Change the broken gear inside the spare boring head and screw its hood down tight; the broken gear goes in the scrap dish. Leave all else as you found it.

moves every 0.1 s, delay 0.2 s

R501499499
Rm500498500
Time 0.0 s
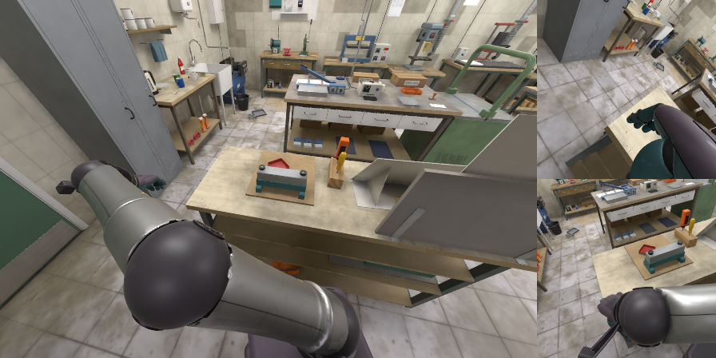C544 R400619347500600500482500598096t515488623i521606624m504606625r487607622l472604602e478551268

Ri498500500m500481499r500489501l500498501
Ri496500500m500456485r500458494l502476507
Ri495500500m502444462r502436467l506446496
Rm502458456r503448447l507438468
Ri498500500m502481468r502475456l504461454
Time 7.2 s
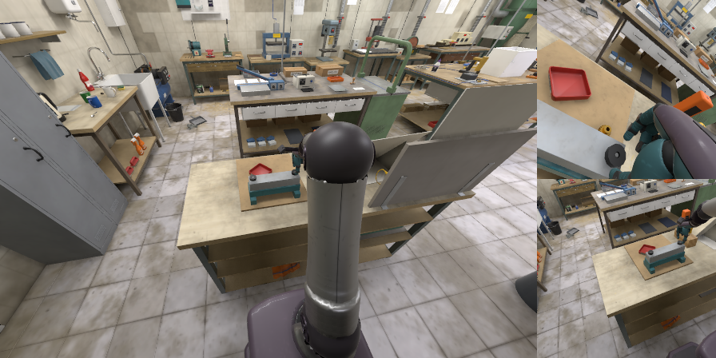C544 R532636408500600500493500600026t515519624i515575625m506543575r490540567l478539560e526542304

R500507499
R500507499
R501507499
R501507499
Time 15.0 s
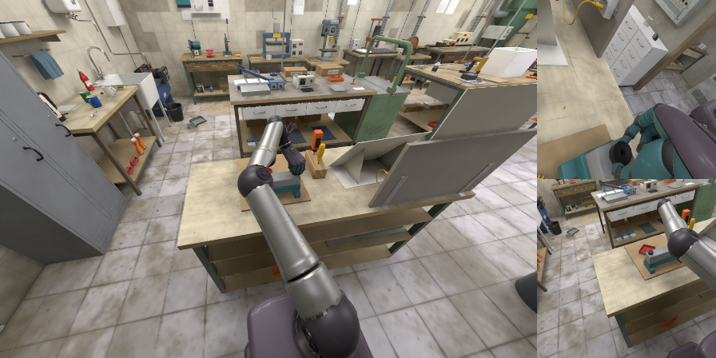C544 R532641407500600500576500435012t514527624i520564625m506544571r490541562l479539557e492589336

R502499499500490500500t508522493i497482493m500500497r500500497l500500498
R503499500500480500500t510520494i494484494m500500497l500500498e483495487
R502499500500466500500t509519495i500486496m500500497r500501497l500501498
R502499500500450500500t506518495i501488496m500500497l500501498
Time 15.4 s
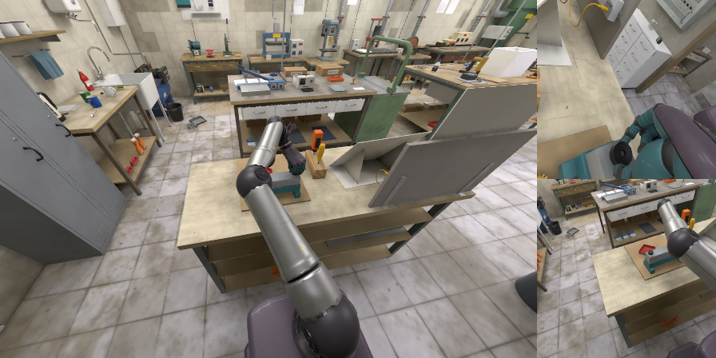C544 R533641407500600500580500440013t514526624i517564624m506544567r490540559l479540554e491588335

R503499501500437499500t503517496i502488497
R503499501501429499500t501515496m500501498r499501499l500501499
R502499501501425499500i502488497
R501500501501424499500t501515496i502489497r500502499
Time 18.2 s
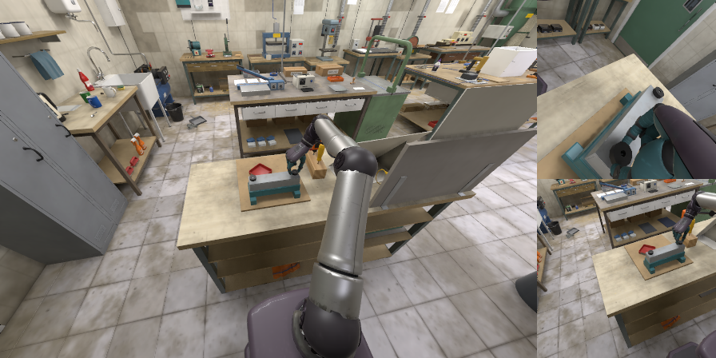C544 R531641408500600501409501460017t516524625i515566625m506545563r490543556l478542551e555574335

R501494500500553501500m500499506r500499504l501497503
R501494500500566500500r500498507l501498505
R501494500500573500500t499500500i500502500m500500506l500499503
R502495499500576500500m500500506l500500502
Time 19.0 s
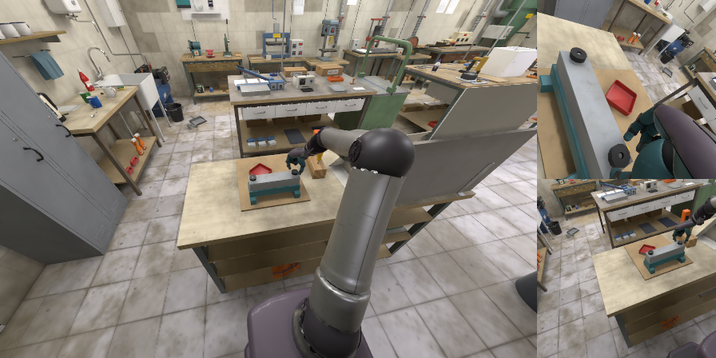C544 R531639408501600498433502574025t515519624i515574625m506544573r490541563l478539557e550549314

R501497499502553500500
R500497500501550500500r500499501
R500497500501549500500l501500501e421507496
R501498500501550499500
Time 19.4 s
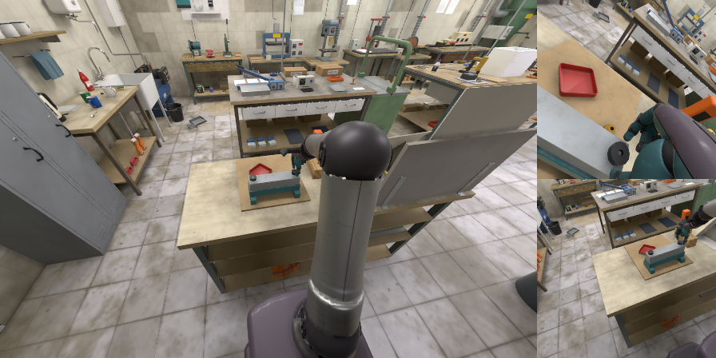C544 R532639408500600499491501600025t515519624i515574625m506544574r490541566l478539559e533542306

R501498500501554499500
R500497500501558498500
R500497500501564498500
R499497500500570498500
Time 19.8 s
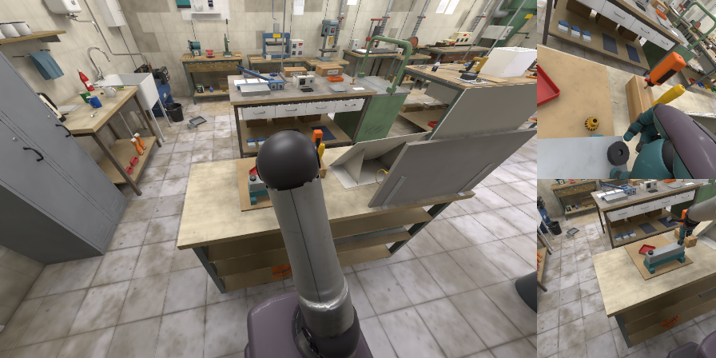C544 R533639408498600499546502589025t515519624i515574625m506544574r490540566l479539559e508546306

R499499499500574498500
R499501499500575498500
R499503498500576498500
R499505498499574498500
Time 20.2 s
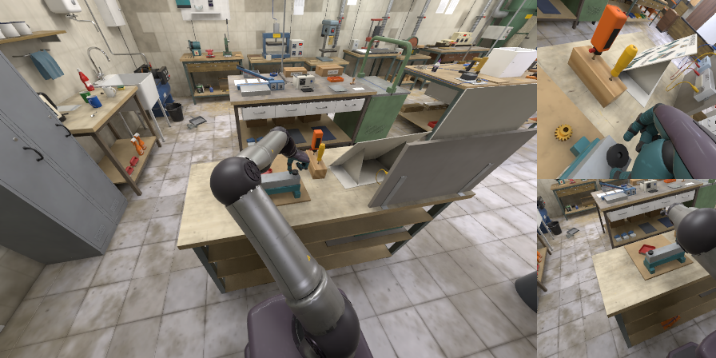C544 R533638408498600500595502532025t515519624i515574625m506544574r490540566l479539559e485563312

R499506498498564499500
R500506497498550500500t500505500i500497500
R500504497498534500500
R500501497499521500500i500497500
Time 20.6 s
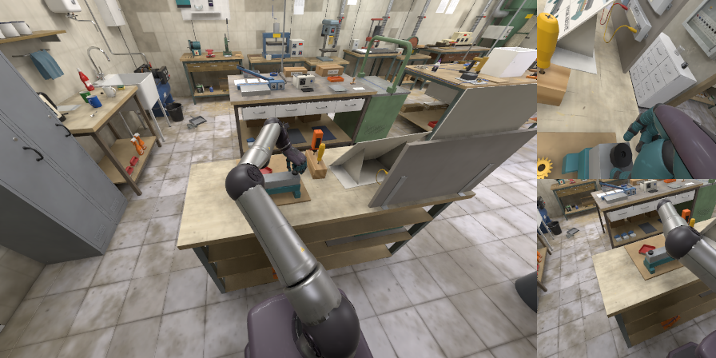C544 R533640408500600501590500456025t515519624i515574625m506544574r490540566l479539559e486581329

Rt500499500i500497500
Ri500497500
Ri500497500
Ri500497500
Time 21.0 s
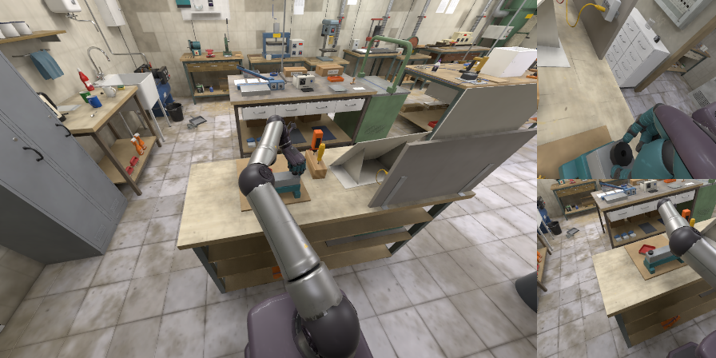C544 R533641408501600500577500436020t515522624i515570625m506544574r490540566l479539559e493587336

Ri500497500
Ri500497500
Ri500497500
Rt501503500i500499500
Rt501508499i501494499m500500499r500501499l500500499
Rt501513498i501489497m500500497r500500497l500500497
Rt501514497i502487496
Rt501514497i501486496m500500497r500500497
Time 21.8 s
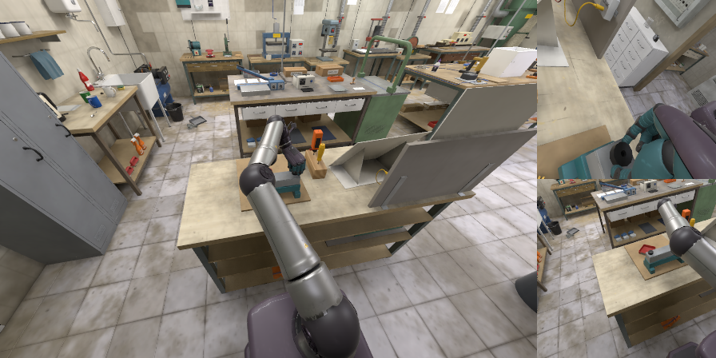C544 R533641408500600500576500435017t515523624i516567625m506544573r490540565l479539559e493587336

Ri502486496m500500497r500500497l501501498
Rm500500497l501501498
Rm500500497r500500497l501501498
R501499498500499500500t502509498i501491498m500500497r499500497l500500498
R501499498500496500500m500500497l500500498
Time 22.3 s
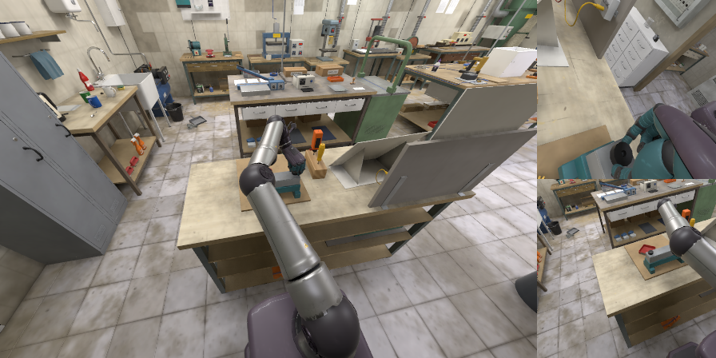C544 R533641408500600500576500436015t514524624i516566625m507544569r491540561l479540555e493587336

R502499499500489500500m500500497r500501497l500500498
R502499499500480500500m500500497r500501498l500501498e482493486
R502499499500465500500
R501499499500449500500
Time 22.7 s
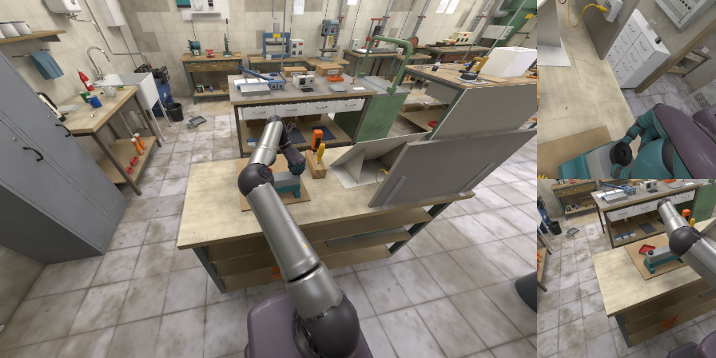C544 R533641407500600500579500439016t516524624i515566625m507544565r490540558l479540553e492586335

R501499499500436500500t499510498m500501499r500501499l500501499
R501499499500428500500t499511498i502489497
R501499499500425499500t499513497i502487496r500502499
R501499499501424499500i502486496
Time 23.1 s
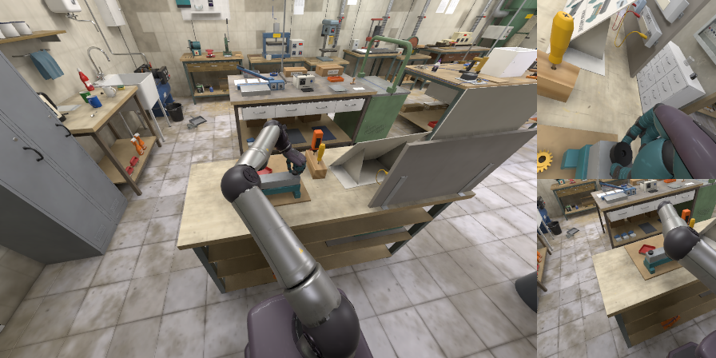C544 R533641408499600500598501483016t517524624i515566625m507544563r490541557l478541551e483579324

R500500499501427499500t498514497
R500500498501433500500r499501500
R500500498501438500500
R500500498501444500500
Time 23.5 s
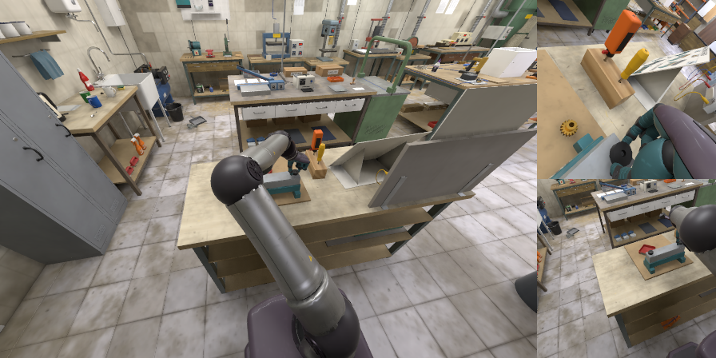C544 R533641408499600499579501561015t517525624i515565625m507545563r490543556l478542551e488559310

R500499498501450500500
R500499498501454500500
R500499498501455501500
R501499498501454501500
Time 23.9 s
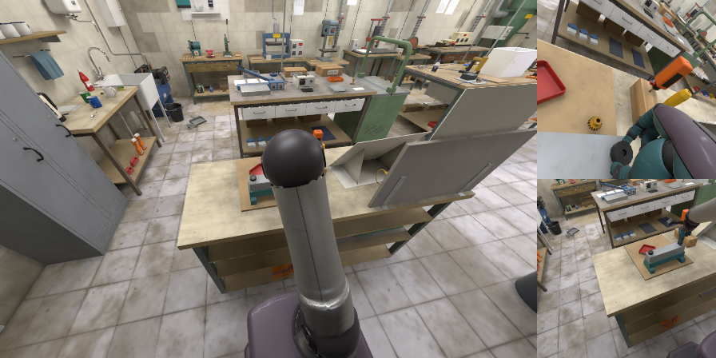C544 R532641408500600499526501597015t517526624i515566625m507545563r490543556l478542551e513545306

R501499498501453501500t498511497
R501499498500449502500e562514513
R500499498500440502500
R500499498500432502500
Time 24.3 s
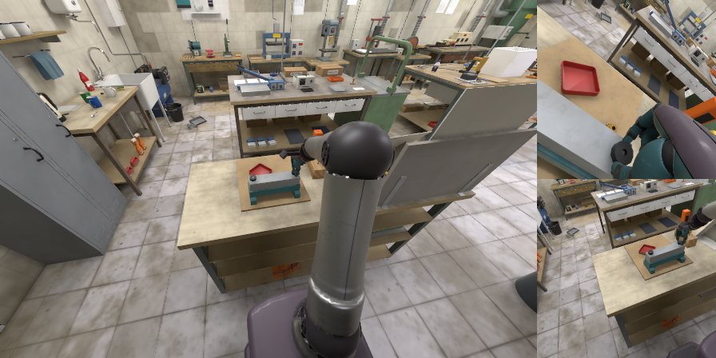C544 R532641408502600499476501597014t516526624i515567625m507545563r490543556l478542551e537543307

R501498498500427502500t499512497i503484495
R501498498500425502500
R501498498499424502500
R502499498499429502500
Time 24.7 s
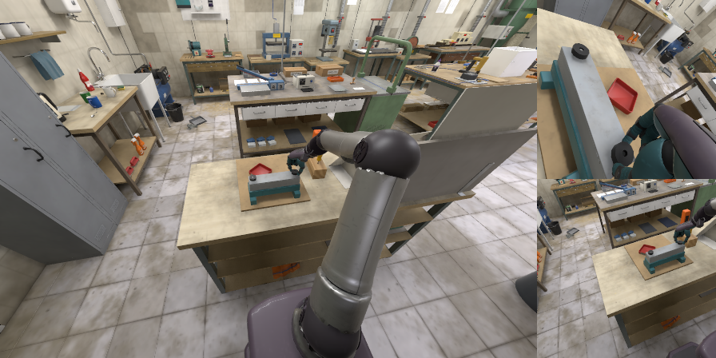C544 R531641408502600500419502558015t514526624i515566625m507545563r490543556l478542551e554551315

R502499497499441501500
R502499497499456500500
R502499498499471500500
R502499498499484500500t500508498i501491498
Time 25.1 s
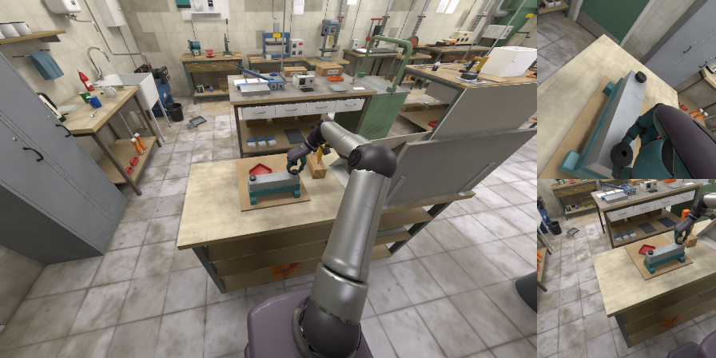C544 R531641408500600501402500483015t514525624i516565625m507545563r490543556l478542551e559568330

R501499498499495500500t500501500i500498500
R501498498500506500500t500498500i500501500
R501497499500518500500t501496500i501503500
R500496499500532500500t501495500i500506500m500499502r500499501l500499501
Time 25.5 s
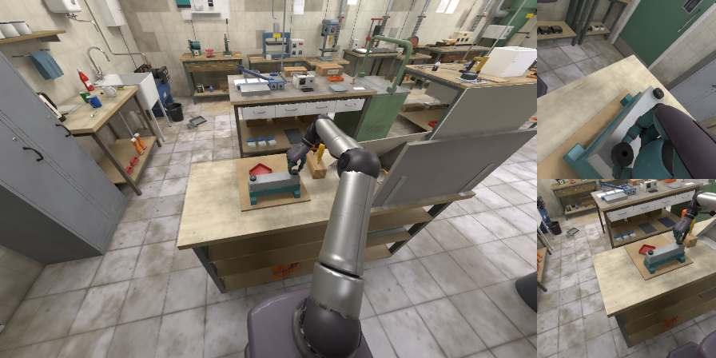C544 R532640407500600500409500459016t513525624i515566625m507545563r490543556l478542551e557575335

R500495500500549500500t501496500i500506500m500499506r500500503
R500494500500562500500t501498500m500498507r500499505l501498505e499449454
R500494499500571500500m500499507r501497505l501499504
R500494499501575500500m500500506r500498505l501498504
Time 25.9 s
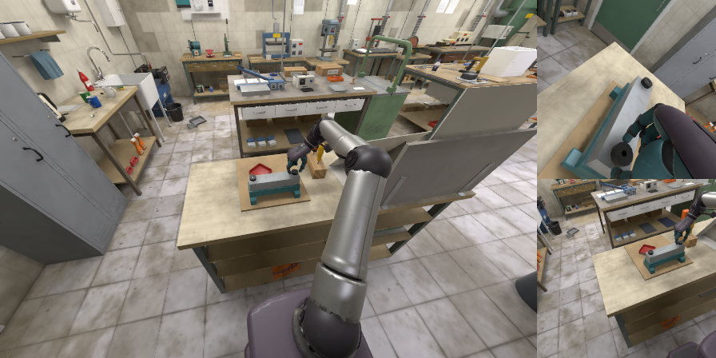C544 R532640408500600500401500487023t514520624i515572625m507544565r490543557l478541551e559568329

R501495499501576500500r500500503l501498503
R502496499501573500500r500501503
R502497499502566500500r500500502l500500502
R502497499502559500500
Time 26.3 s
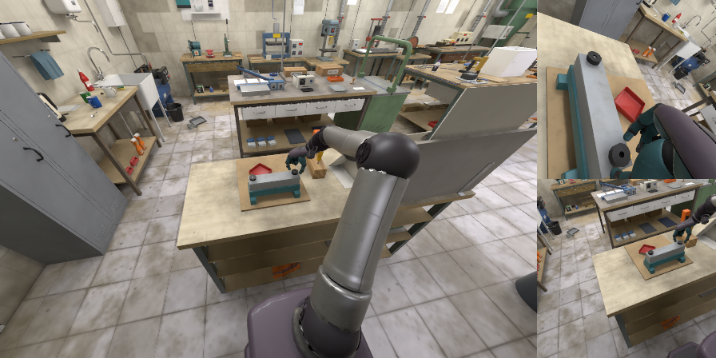C544 R532638408501600499421501562024t515519624i515574625m507543573r490541563l479539557e553550314

R501497499502553499500r500499501
R500497499501549499500m499500501l500501501
R500497500501547499500r500500501
R500497500501547499500
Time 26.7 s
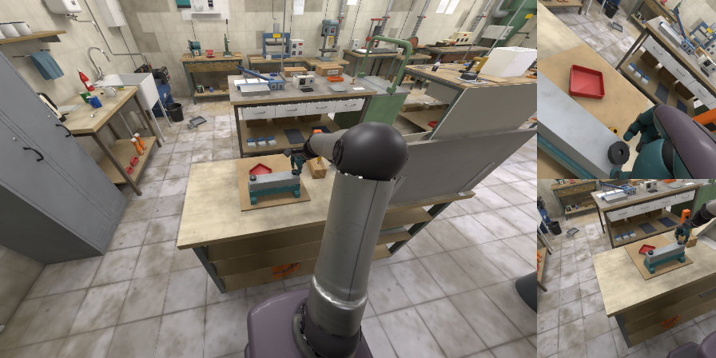C544 R532638408500600498479502598025t515519624i515574625m507543574r490540565l479538558e536542306

R500498500501551499500
R500498500501555499500e411531505
R500497500501561498500
R500497500501567498500
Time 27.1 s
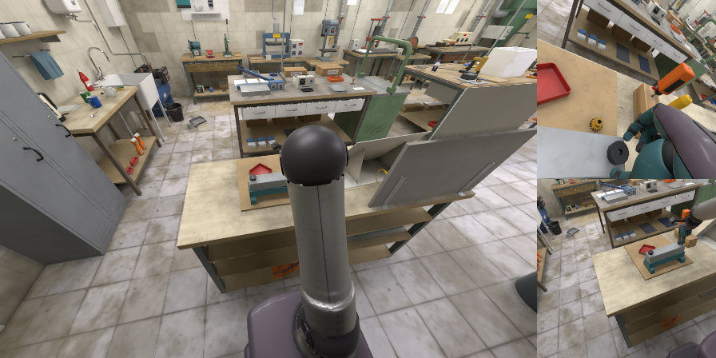C544 R533638408499600498532502595025t515519624i515574625m506543574r490540566l478539559e514544305

R499498500501572497500
R499500499501574498500
R499502499500575498500
R499503498500576499500
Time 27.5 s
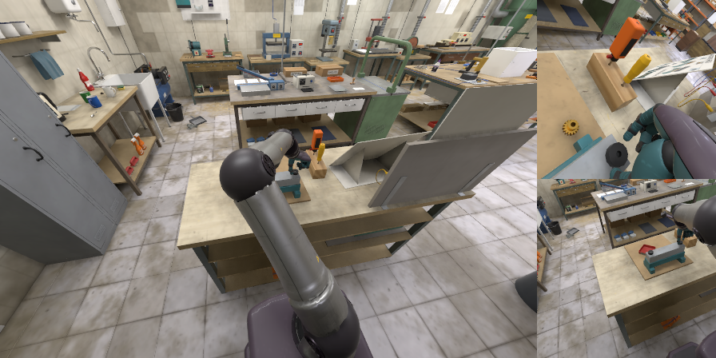C544 R533638408498600499586502551025t515519624i515574625m506543574r490540566l478539559e489559311

R499505498499569499500
R500506497498557499500
R500505497498541500500t500505500i499495500
R500503497499527500500
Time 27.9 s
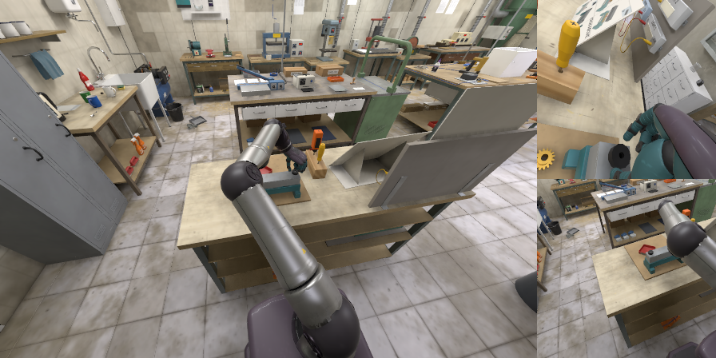C544 R533639408500600502596501471025t515519624i515574625m506543574r490540566l478539559e486578327

R500501498499515501500i500495500
Rt500499500i500495500
Ri500495500
R501500499500501500500i500495500
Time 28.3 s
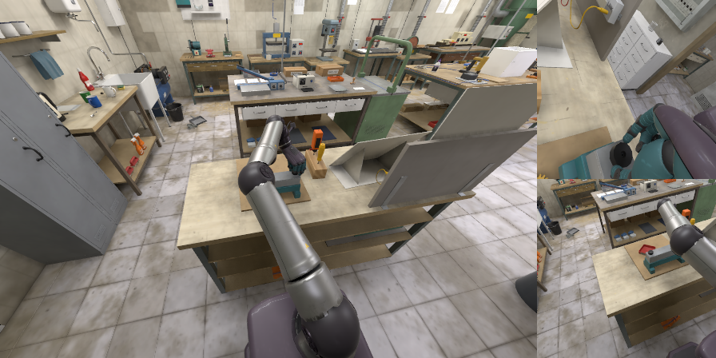C544 R533640407501600500578500437019t515523624i515570625m506543574r490540566l478539559e493585335

Ri500495500
Ri500494500
Rt501502500i500497499
R500499499500497500500t501508499i501493498m500500498r500500499l500500499
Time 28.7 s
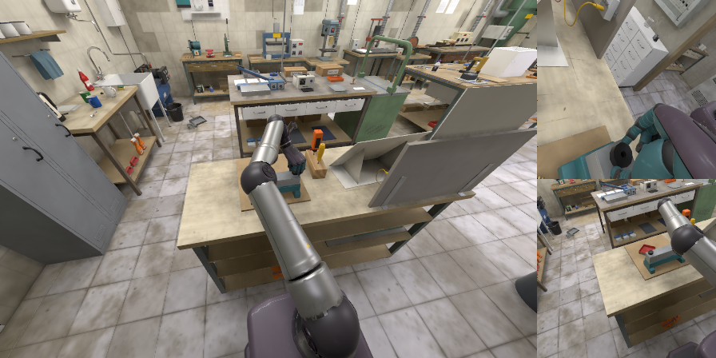C544 R533640407500600500576500435018t514521624i515565626m506543574r490540566l478539559e494586336

R500499499500493500500t501511498i501490496m501500497r500500497l501500497
R500499499500484500500i502490497
R501499499500473500500t500510498i502488497m500500497r500500497
R501499500500456501500t500511498i502487497m500500497r500500497l501501498
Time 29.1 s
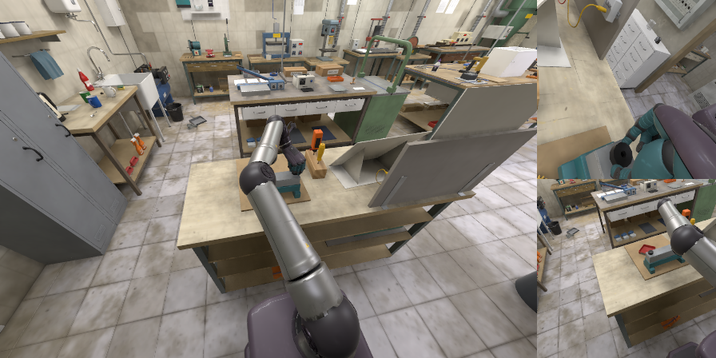C544 R533640407500600500579500439015t515524624i515564625m506544572r490540564l479539558e493585336

R501499500500441500500t500512498i502485496m500500497l501500498
R501499500500431500500t500514497i502484495m500500497r500500497l500500498
R500499499500426499500t501514497m500500497r500500497l500500498
R500499499500424499500m500500497l500500498
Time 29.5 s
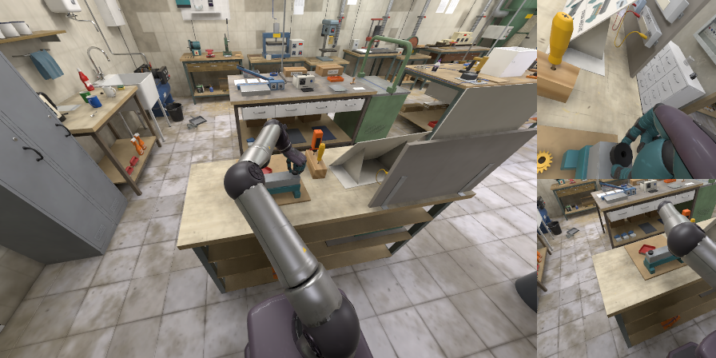C544 R533640408499600500598501483015t515524624i515564626m507544569r490540561l479540555e486578327

R500499498501425499500i503485495m500500497r500501497l500501498
R499500498501429500500
R499500498501435500500m500501498l500501499
R499500498501441500500
